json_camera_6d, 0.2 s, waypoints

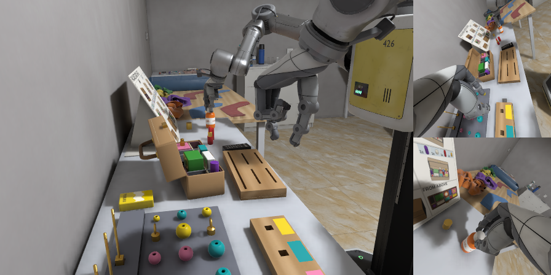R 15 -126 1244, 0 94 34, -24 -33 91, 17, tips 16 33 134, 26 65 136, 7 66 136, -11 47 60. L 131 -6 489, 3 95 30, 62 22 -75, 13, tips 15 -30 134, 16 -71 136, 7 -47 79, -11 -43 71. Base. Camera 354, -3 -95 -31
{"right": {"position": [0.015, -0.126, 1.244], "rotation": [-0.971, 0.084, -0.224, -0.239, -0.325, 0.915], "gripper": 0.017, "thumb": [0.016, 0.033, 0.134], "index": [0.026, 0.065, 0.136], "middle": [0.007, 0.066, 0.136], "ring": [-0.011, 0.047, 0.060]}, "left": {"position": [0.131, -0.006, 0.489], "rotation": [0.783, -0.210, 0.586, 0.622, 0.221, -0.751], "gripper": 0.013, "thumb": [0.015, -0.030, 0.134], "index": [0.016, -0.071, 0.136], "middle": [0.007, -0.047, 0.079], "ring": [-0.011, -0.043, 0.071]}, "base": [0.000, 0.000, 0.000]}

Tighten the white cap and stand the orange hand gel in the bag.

{"right": {"position": [0.015, -0.127, 1.244], "rotation": [-0.971, 0.084, -0.224, -0.239, -0.327, 0.914], "gripper": 0.002, "thumb": [0.018, 0.061, 0.124], "index": [0.023, 0.049, 0.130], "middle": [0.007, 0.057, 0.131], "ring": [-0.011, 0.046, 0.061]}, "left": {"position": [0.131, -0.005, 0.489], "rotation": [0.783, -0.210, 0.586, 0.622, 0.221, -0.751], "gripper": 0.013, "thumb": [0.015, -0.030, 0.134], "index": [0.016, -0.072, 0.135], "middle": [0.007, -0.047, 0.080], "ring": [-0.011, -0.043, 0.071]}, "base": [0.000, 0.000, -0.001]}
